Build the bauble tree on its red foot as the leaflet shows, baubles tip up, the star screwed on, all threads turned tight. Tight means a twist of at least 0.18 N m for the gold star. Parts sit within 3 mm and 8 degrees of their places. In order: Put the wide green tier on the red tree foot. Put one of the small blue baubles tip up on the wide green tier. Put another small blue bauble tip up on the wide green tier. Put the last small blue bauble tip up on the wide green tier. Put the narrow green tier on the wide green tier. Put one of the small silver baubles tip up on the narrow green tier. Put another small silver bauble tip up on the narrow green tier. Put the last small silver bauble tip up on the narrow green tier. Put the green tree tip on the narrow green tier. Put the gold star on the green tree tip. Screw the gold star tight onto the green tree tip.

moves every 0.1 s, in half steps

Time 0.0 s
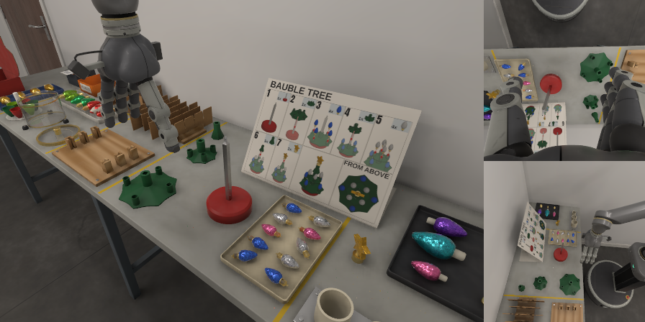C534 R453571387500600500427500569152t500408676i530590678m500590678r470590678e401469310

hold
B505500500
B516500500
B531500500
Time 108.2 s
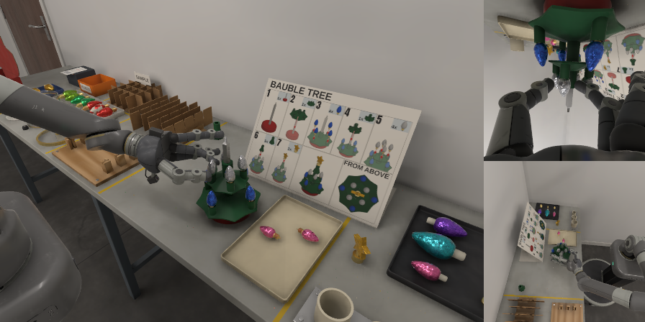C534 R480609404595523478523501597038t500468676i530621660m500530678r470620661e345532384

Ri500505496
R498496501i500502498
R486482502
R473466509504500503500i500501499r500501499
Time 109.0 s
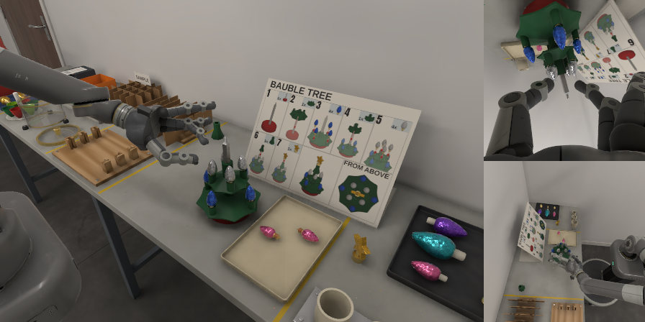C534 R472600412590538480533470590039t500468676i530622659m500530678r470624657e347516376

R500484560569526518500
R503488561569530518500
R505492560568534521500
R507494561564536522500
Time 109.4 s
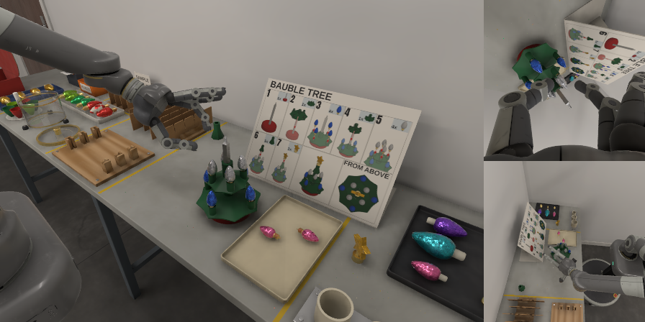C534 R472598427577562487560435547039t500468676i530622659m500530678r470624657e358505376

R508496563561540524500
R508498563559544525500
R510498562557546526500
R510500562552548526500
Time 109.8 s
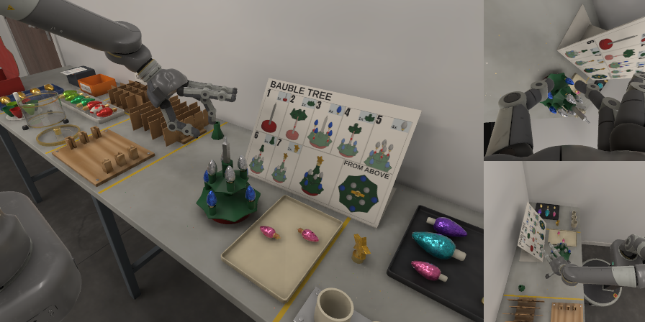C534 R474598441560580494579440493039t500468676i530622659m500530678r470625657e371498380

R510502562551550527500
R511506564548552530500
R513506563544554532500
R513506563541556534500
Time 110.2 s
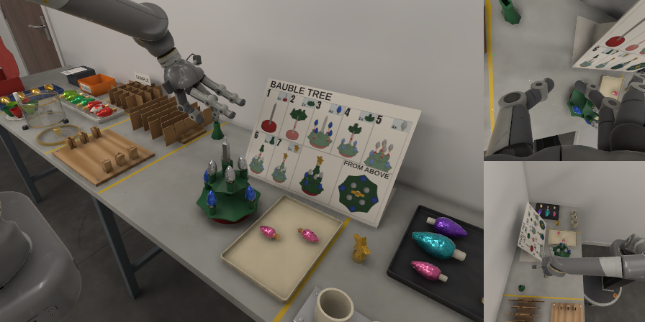C534 R476599456540592503576469442039t500468676i530622659m500530678r470625657e385498385

R512508561539558534500i500504496
R512512561534558534500
R512514561529560537500
R514516562526560541500
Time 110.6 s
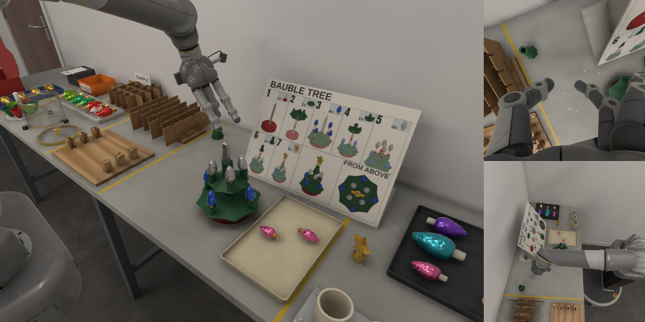C534 R477601468521597512549500413039t500468676i530622659m500530678r470625657e398503393

R514518560523562542500
R513518558518562542500
R512522561515562544500
R512526561511560546500
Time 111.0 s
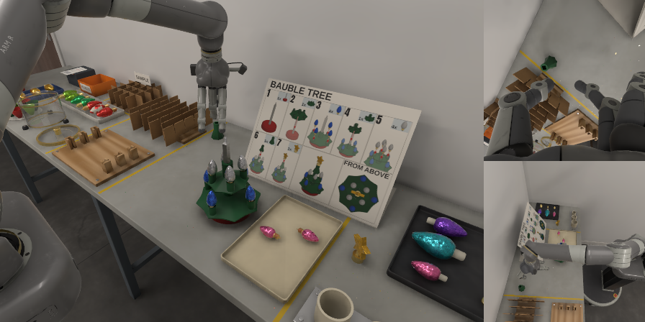C534 R480605484494597522492522403039t500468676i530622659m500530678r470625657e414513400

R511530559507560548500
R510532557503560547500
R507540552499558549500
R505548547498552546500
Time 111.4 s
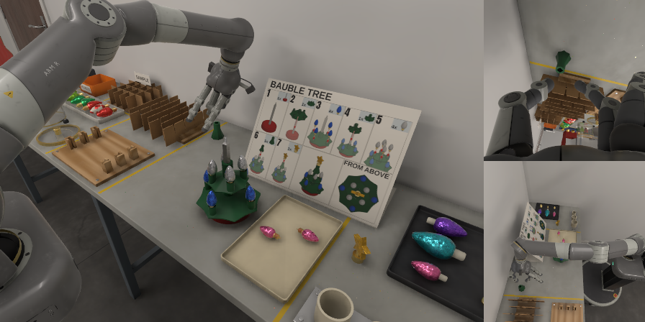C534 R481612497472591531444510418039t500468676i530622659m500530678r470625657e432529405

R500550533497538535500
R494546521500522522500
R495530509501510511500
hold
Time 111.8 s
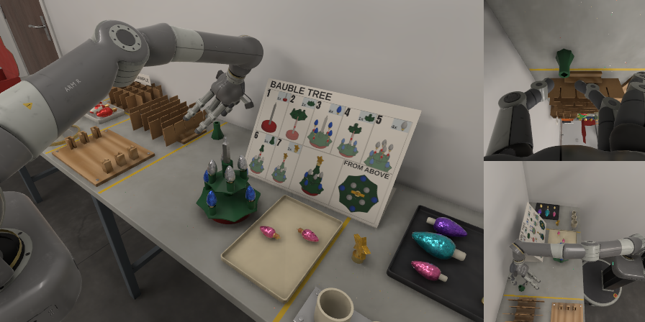C534 R481619501463587534431499428039t500468676i530622659m500530678r470625657e441541405

hold
hold
R496520502t500501499i500503498m500498499
R494536505t500505499i500501499m500494498r500497502
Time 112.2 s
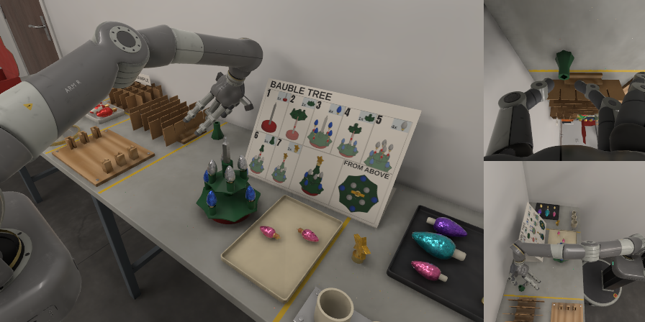C534 R480622501463587534431500427037t500469676i530623658m500529678r470624657e441541406

R492542506t500501500i500502498m500499500r500501500
R494536505t500503499i500499500m500496499r500499501
R495526504t500499500i500501499m500501501r500502499
R497516504
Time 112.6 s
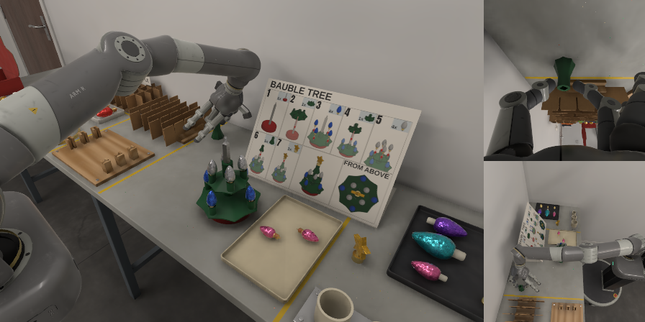C534 R479629503463587534431500427033t500471675i530624658m500527678r470625657e441546407

hold
hold
hold
Rt500507500m500495500
Rt500510500
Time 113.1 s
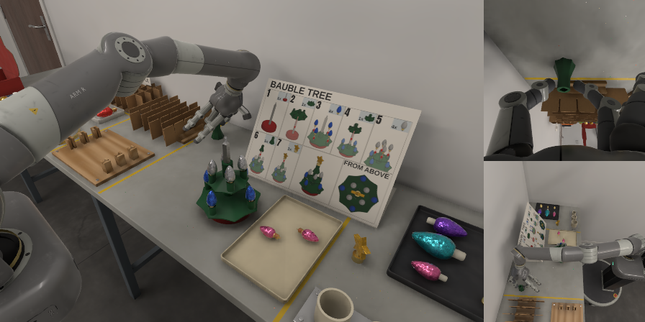C534 R479629503464587534431500427032t500471676i530625657m500527678r470625657e441546407

Rt500504500m500495500
Rt500504500m500495500
Rt500501500m500498499
Rt500505498i500497503m500493497r500498502
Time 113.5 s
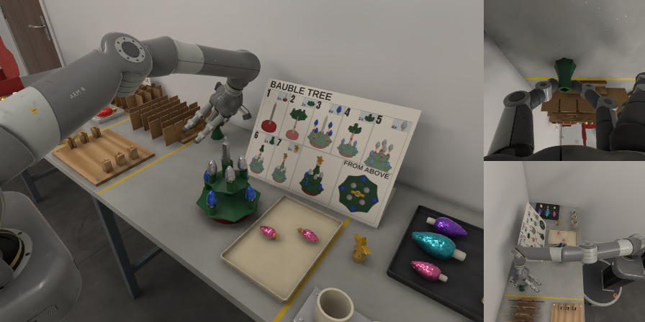C534 R479629503464587534431500427022t500477676i530625657m500522678r470625657e441546407

Rt500508497i500493506m500488495r500493506
Rt500509497i500493506m500486495r500491507
R499490498i500492506r500492507
R499470498i500492506r500492506
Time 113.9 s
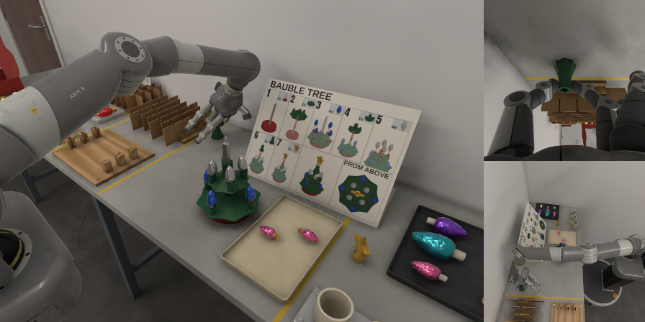C534 R479629503464587534431500427020t500478675i530618662m500521677r470617663e441546407

R502446486499504498500i500492506r500492506
R504426462497512499500i500492505r500492505
R504416440497516499500i500492505r500493505e440400487
R509416422496518497500i500492505r500494504
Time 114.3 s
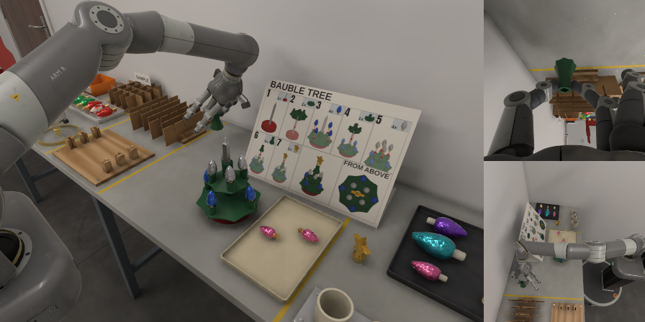C534 R480614495467587537426500433020t500478675i530607670m500521677r470608670e432529405

R512420410496520497500i500492504
R513424403496520500500r500500499
R512428401496520500500i500496502r500501499
R512432401496522500500i500495502r500499500
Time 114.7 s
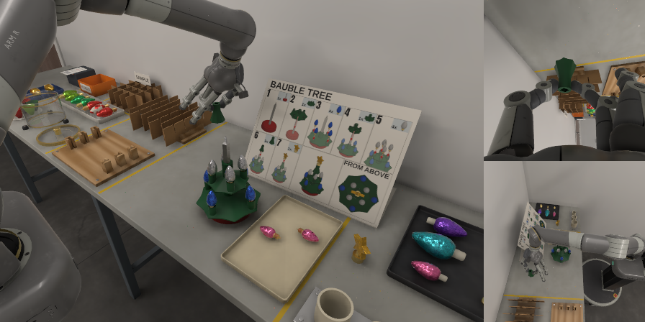C534 R482599477473588540417500444020t500478675i530599674m500521677r470604672e421507396

R513434398497522499500r500495503
R514434396497522499500
R515438393497522499500
R515440393498522501500
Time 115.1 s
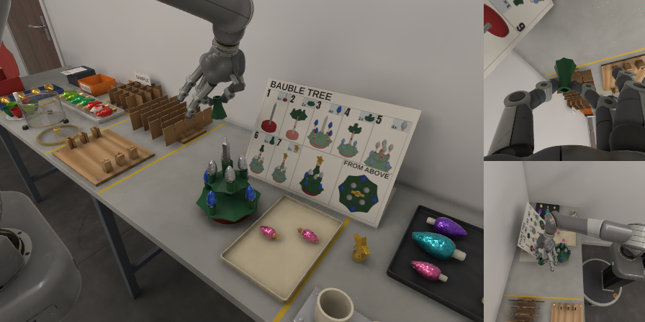C534 R486583452483588544408501461019t500478675i530595676m500521677r470600675e413490382

R512444392498522501500e473446435
R516446390498522501500
R515450388498524501500
R516456386501524502500
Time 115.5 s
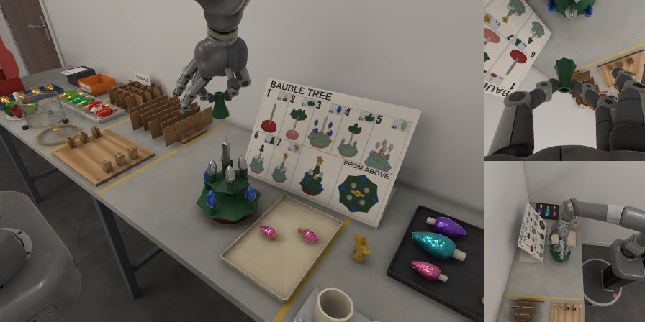C534 R489572428490588547402501478020t500478675i530595676m500521677r470600675e407478365

R515468388501524502500
R515482393501526502500
R512504419501522502500
R507526454500512500500
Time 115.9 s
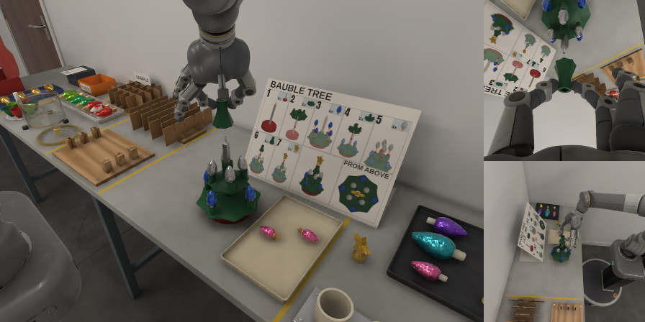C534 R491568406497586550400500496019t500478675i530595676m500521677r470600675e404471351

R506528484500506500500
R503514496
hold
R499500498497500499500
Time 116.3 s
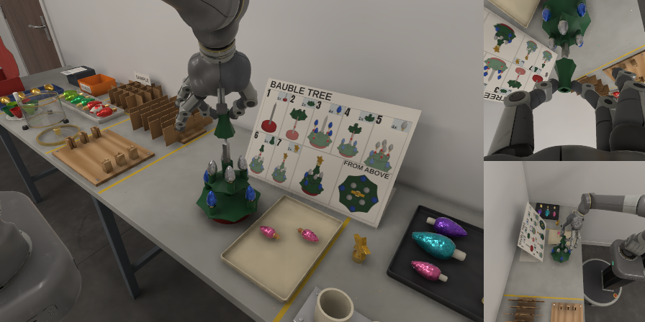C534 R492572404499586551400500498019t500478675i530595676m500521677r470600675e405471351

hold
hold
R503506501
R504512500
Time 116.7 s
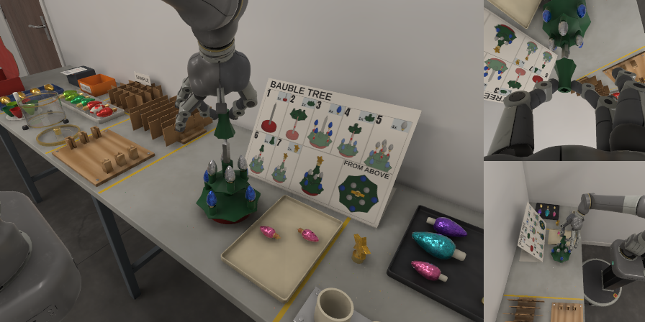C534 R492572404499587550400500498019t500478675i530595676m500521677r470600675e405472352

R503520501502500499500
R500522500
R500524500
R502524499
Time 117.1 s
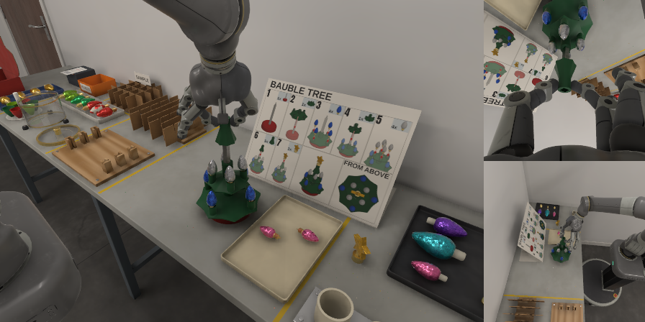C534 R493577404499586550400500498019t500478675i530595676m500521677r470600675e406472354

R500526500
R500528500
R499536498500506500500t500509497m500488496
R500542500500510500500
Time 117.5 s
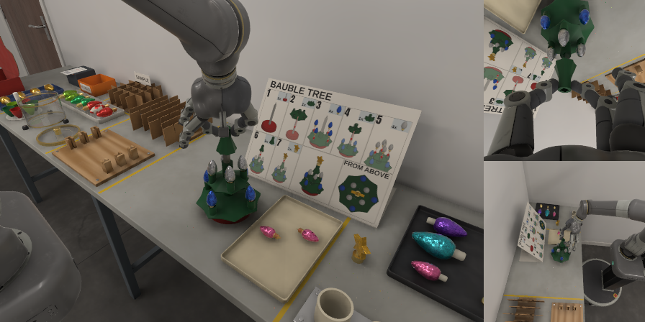C534 R493584404500586550400500500019t500478675i530595676m500521677r470600675e408474358

R498540501500510500500
R500532500500508500500
R499520498
R500510500
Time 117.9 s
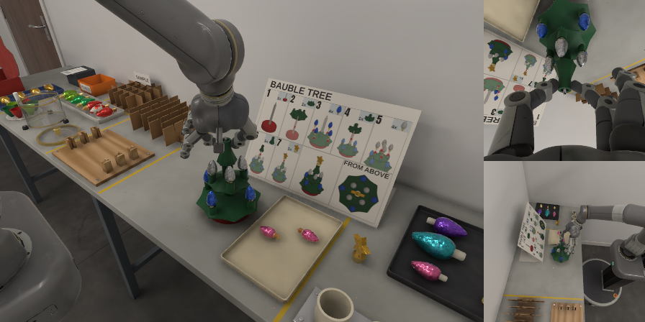C534 R492591404503586550400500506019t500478675i530595676m500521677r470600675e409476363

R500504500
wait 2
Rt500504498m500494498
Rt500501500m500499500
Rt500498500m500501500
Rt500497500m500502500
Rt500496500m500504500
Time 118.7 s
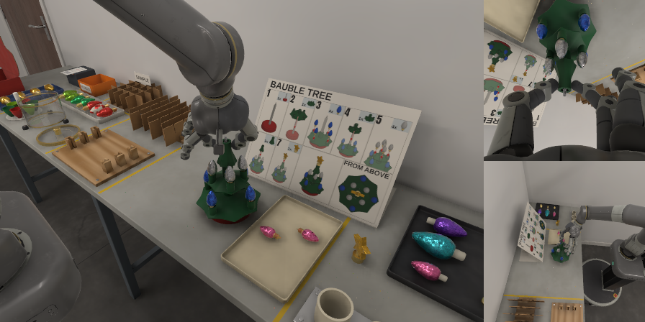C534 R492592404503586550400500506024t500476675i530595676m500523678r470600675e409476363

Rt500494500i500509496m500505500r500507496
Ri500517491r500514491
Ri500517490r500514491
R500488496i500516489r500513490
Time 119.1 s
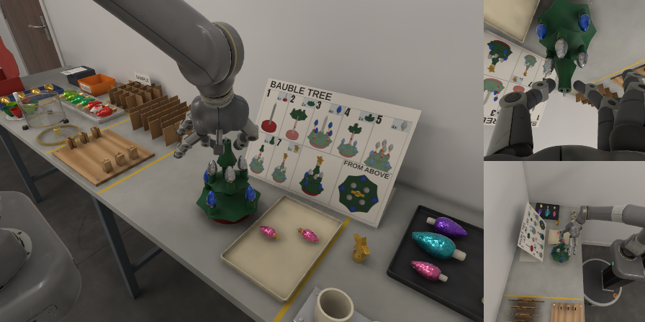C534 R492592404503586550400500506034t500471675i530611667m500528678r470613667e409476363

R500466487i500514489r500512490
R512448470498500501500i500511492r500510492
R533440453492500502500
R555454449486500502500i500503498
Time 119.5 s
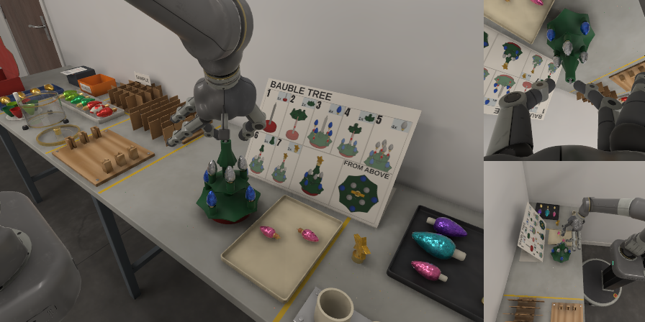C534 R496582397503588548400500506034t500471675i530624658m500528678r470624657e408473357

R569480453484498503500e540528554
R574500455484498503500e551550587
R581512456483498502500e566562590
R590520452483500502500e583558566
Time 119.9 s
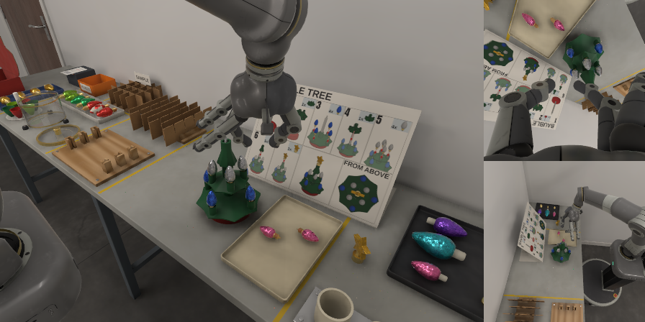C534 R514581386500594535400498504034t500470675i530624658m500528678r470625657e419482371

R598530450483500502500i500501499e598554542
R604538449481498502500
R607542450479498503500
R609550450479500502500
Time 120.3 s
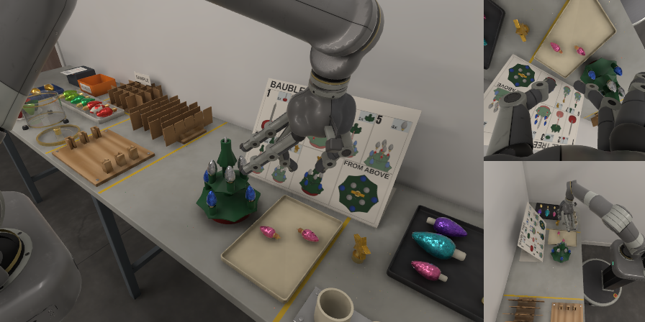C534 R538589374496598521400495503034t500470675i530623658m500528678r470625657e443496379

R607556450480500501500
R603562455480498501500
R595570458482498500500
R583578464484500499500
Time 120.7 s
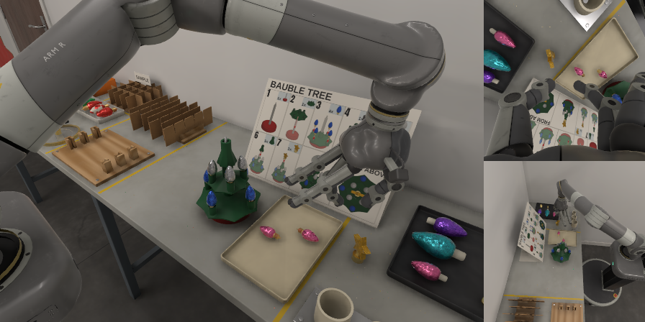C534 R559604364493600506400493503034t500470675i530623658m500528678r470624657e466514378

R563578474486500498500
R534566488490500498500
R512548497
R501522502
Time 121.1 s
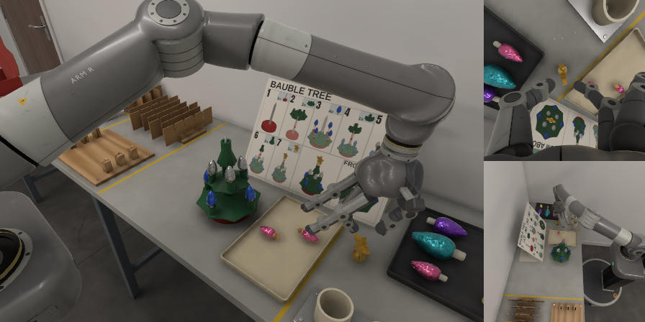C534 R566618361493600500400493504034t500470675i530623658m500528678r470624657e476527377

hold
hold
hold
hold
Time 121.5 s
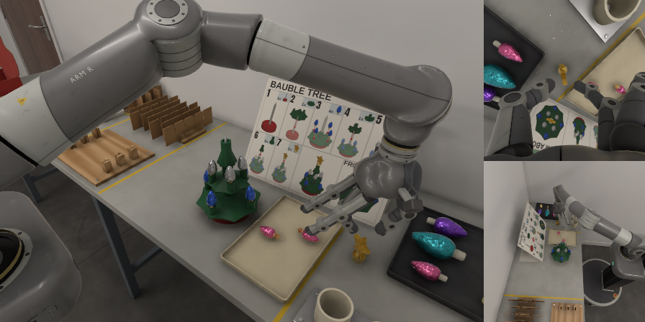C534 R566618361494600501400494504034t500470675i530623658m500528678r470624657e475527378

R500524500m500499500
R498548501t500501500i500501499m500498500
R498556501t500504499i500499500m500493498r500498502
R498548501t500500501i500502498m500499500r500500499
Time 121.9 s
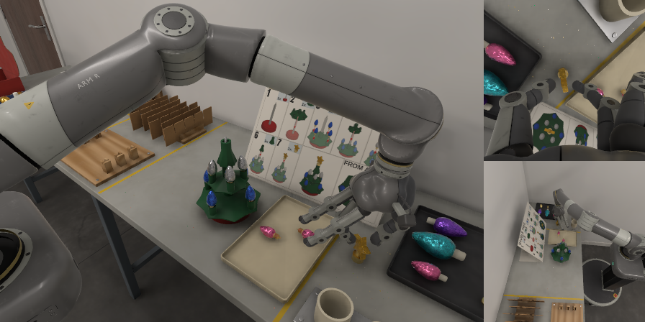C534 R566627361494600501400494504029t500472675i530621661m500524677r470624658e476531379

R499534498t500503500i500501499m500495499r500499501
R500522500t500501501i500505496m500501501r500502498
R500510500t500502500i500503497m500497500r500502498
Rt500499500i500504497m500502501r500503497
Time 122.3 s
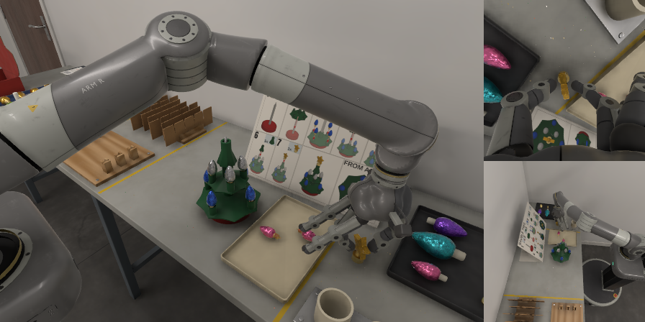C534 R566631361494600501400494504026t500473676i530623658m500523677r470621660e477534379

Rt500500501r500504497
Rt500500501
Rt500504500m500496500r500502498
Rt500506499r500501499
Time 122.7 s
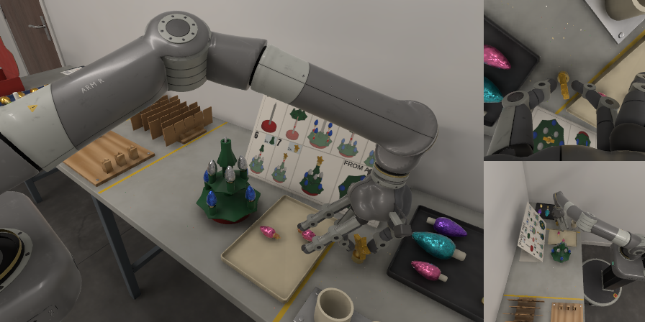C534 R566631361494600501400494504027t500474676i530624658m500524678r470625657e477534379

Rt500506499m500495500
Rt500505500m500496500
Rt500505500m500496500
Rt500504500m500496500
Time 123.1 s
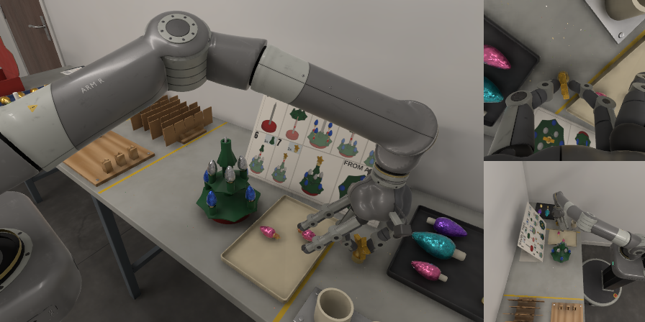C534 R566631361494600501400494504013t500481676i530624658m500517678r470625657e477534379

Rt500505500m500496500
Rt500505500m500496500
Rt500501500m500499500
Rt500504498i500499501m500491496r500497503
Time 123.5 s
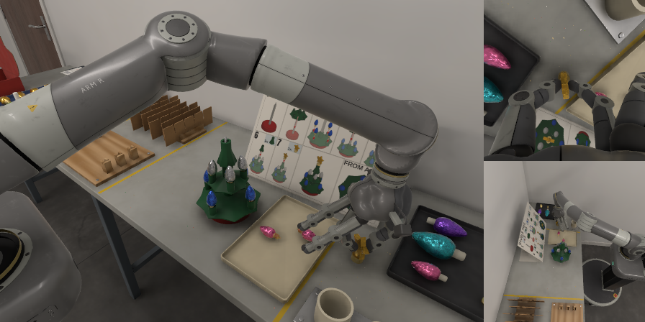C534 R566631361494600501400494504010t500483676i530624658m500516679r470625657e477534379

Rt500509495i500495504m500483492r500493506
Rt500513494i500491507m500479490r500493506
R500496500i500492506r500492506
R498476501500498500500i500492506r500492506
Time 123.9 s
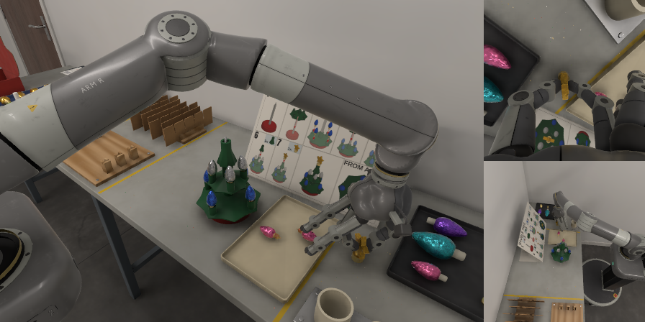C534 R566631361494600501400494503006t500484675i530615665m500514677r470616664e477534379

R496454502500492500500i500492505r500492506
R485434510502468499500i500492505r500492505
R471426518504444498500i500492505r500492505
R459426525504432498500i500492505r500492505
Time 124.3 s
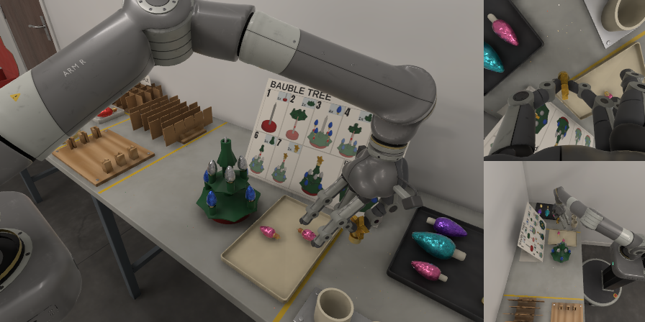C534 R561616364495600501404496473006t500484675i530605671m500514677r470606671e472523379

R450430529502428499500i500492505r500492504
R447436532502426499500
R445440533504424498500
R445444533504424498500i500499500r500495502
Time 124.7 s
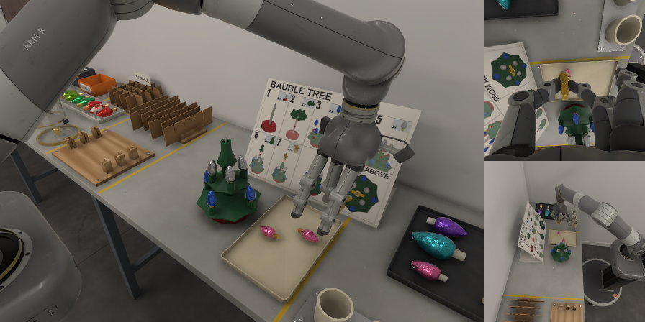C534 R551604370497600501429498430006t500484675i530599675m500514677r470599674e459505377

R443446534501424497500
R441448535501424497500
R441448535502426499500t500513495i500497501
R443452534502426499500
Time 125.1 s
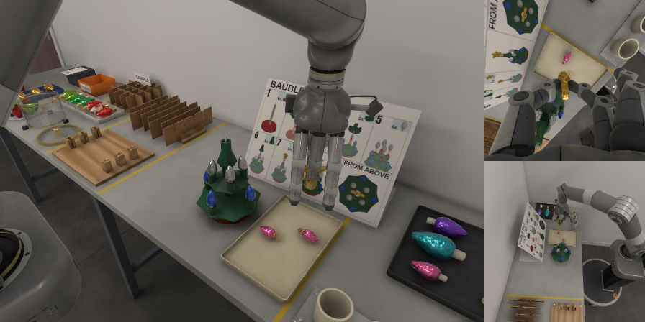C534 R536591379499600501487501401006t500484675i530597675m500514677r470595676e446490370

R444454536499424498500
R441456535499424498500
R440456536499424498500
R441458535499424498500
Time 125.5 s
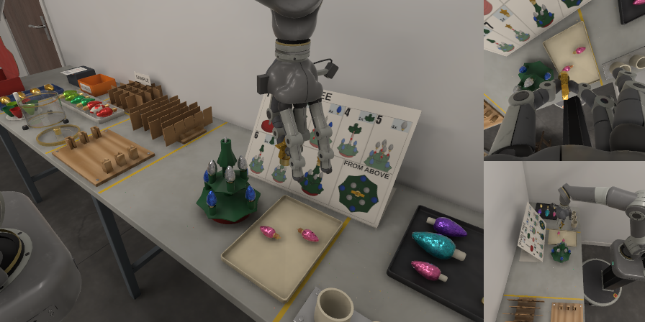C534 R523581386502600501545500410006t500484675i530596676m500514677r470595676e435479360

R444460536499426498500
R442462537499424498500
R441466535499424498500
R443468534499424498500
